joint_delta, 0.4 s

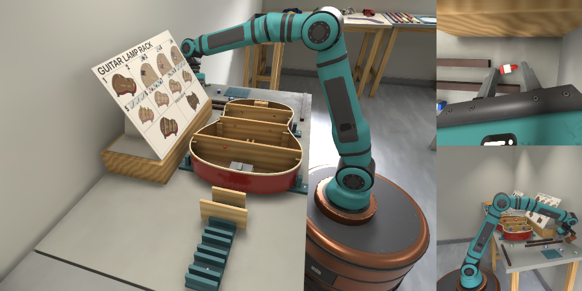R joints 29 20 88 22 82 60, 754 -295 13, 3 40 -91, 100 -8 0, 45. Camera 635 788 549, 0 -80 -60, -100 1 -2

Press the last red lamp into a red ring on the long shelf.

R494480472429565373485
